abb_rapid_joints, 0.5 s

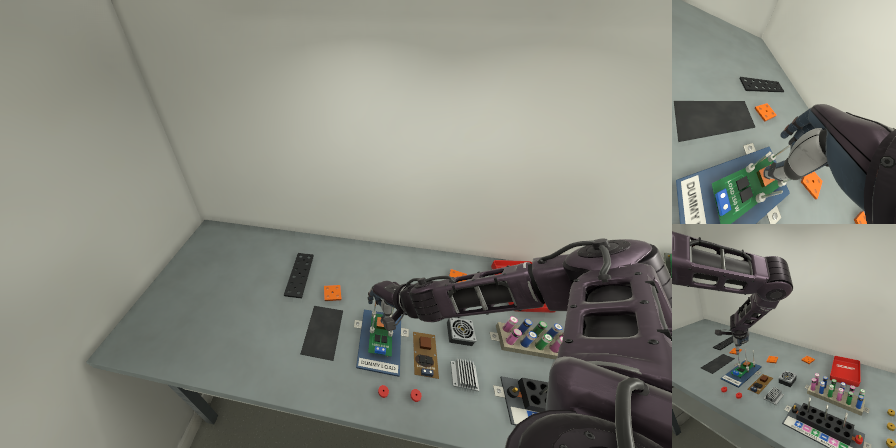R joints 66 69 -113 105 5 -27 95, 445 -291 127, 7 10 -99, 100 4 7, 30, tips 12 12 106, 14 69 107, 4 39 80, -8 34 55, -18 32 50. Torso joints 879. Base. Camera 127 -38 758, 69 -30 -66, -41 -91 0
MoveAbsJ [65.7,69.5,-112.8,104.5,5.0,-27.4,95.2], vmax, fine, tool0;
g_MoveTo 29.6;
Set_thumb [12.1,11.8,106.3];
Set_index [13.5,69.1,107.3];
Set_middle [4.3,38.8,79.5];
Set_ring [-8.0,33.9,55.1];
Set_little [-18.1,32.5,49.6];
Set_torso [879.2];
Set_base [0.0,0.0,0.0];

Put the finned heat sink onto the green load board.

g_MoveTo 80.6;
Set_thumb [13.2,-10.7,103.0];
Set_index [19.8,89.7,104.1];
Set_middle [5.4,88.8,105.1];
Set_ring [-8.0,33.6,54.3];
Set_little [-18.1,33.1,49.4];
Set_base [-0.1,0.0,0.0];
